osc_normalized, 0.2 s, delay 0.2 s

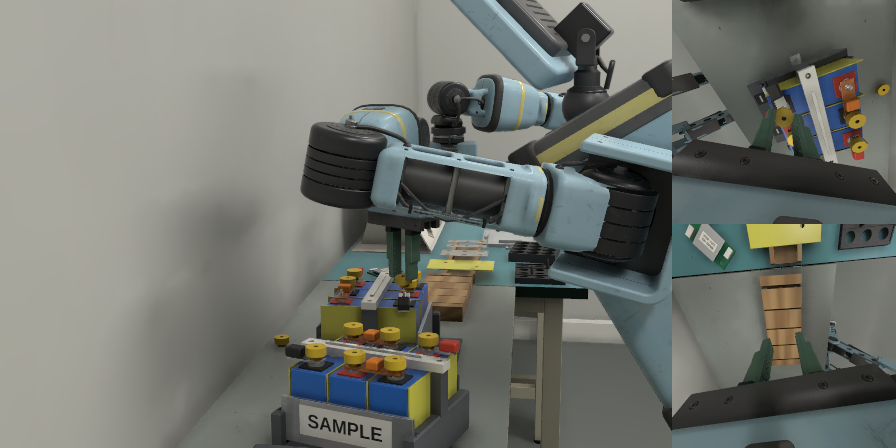R 455 -398 201, 0 1 -100, -95 -32 0, 32. L 406 57 163, 0 0 -100, 91 -41 0, 24. Base. Camera -34 1432 511, 37 -91 -18, -93 -37 -2

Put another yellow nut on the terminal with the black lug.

[0.000, 0.000, 0.000, 0.000, 0.000, 0.000, 0.41, 0.001, -0.001, -0.008, 0.047, -0.010, 0.000, 1.00, 0.000, 0.000, 0.000]
